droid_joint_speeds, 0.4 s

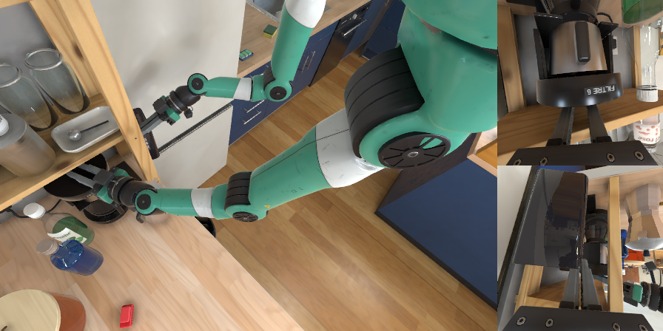R joints 6 -8 96 46 -41 -55, 413 -131 1134, 78 39 -49, -44 90 0, 3. L joints -11 18 53 113 -19 -118, 538 17 1166, 86 -48 -19, 49 87 0, 20. Torso joints 604. Base. Camera 203 359 1763, -17 -50 -85, -98 10 14

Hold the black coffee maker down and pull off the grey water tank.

[0.03, -0.27, 0.32, -0.33, 0.16, 0.43, 1.00, 0.00, 0.00, 0.00, 0.00, 0.00, 0.00, 0.75, 0.000, 0.000, 0.000, 0.000]
